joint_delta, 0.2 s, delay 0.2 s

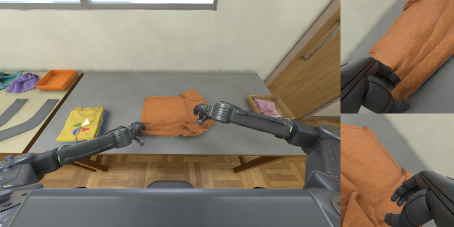R joints 55 56 -80 123 30 -59 58, 473 -148 885, 6 2 -100, 94 33 7, 21, tips 13 22 105, 18 56 105, 4 56 105, -11 57 102, -23 58 92. L joints 28 55 -69 123 7 -60 66, 418 163 800, 7 -1 -100, -98 21 -7, 20, tips 13 -23 105, 18 -56 105, 3 -56 105, -11 -56 102, -23 -57 92. Torso joints 742. Base. Head 0 54. Camera 126 0 1402, 58 0 -81, 0 -100 0

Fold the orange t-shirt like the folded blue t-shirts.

R515534504454556572427508t500495500i500505500m500503500r500503500l500503500 L507514507530517481496509t500504500i500496500m500496500r500496500l500496500 B500500500
